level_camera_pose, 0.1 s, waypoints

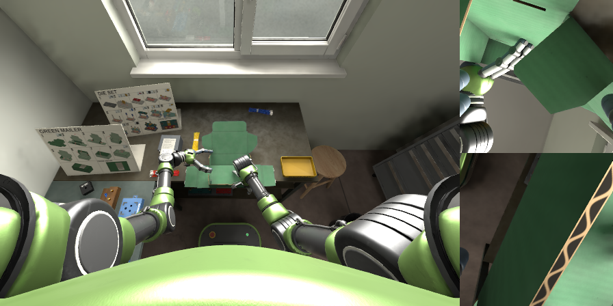R 74 957 314, -10 97 21, -53 -23 82, 126, tips 0 -71 146, 12 81 143, -12 81 144. L -113 872 415, 94 35 -6, -1 21 98, 118, tips 0 68 146, 12 -66 147, -12 -67 147. Base. Head 0 62. Camera 1700, 0 88 47, 100 0 0
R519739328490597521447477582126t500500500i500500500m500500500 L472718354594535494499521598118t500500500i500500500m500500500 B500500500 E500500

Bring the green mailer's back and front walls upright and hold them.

R518741328493598517446482582119t500501500i500493503m500493504 L474717344593535494499520598117 E503500
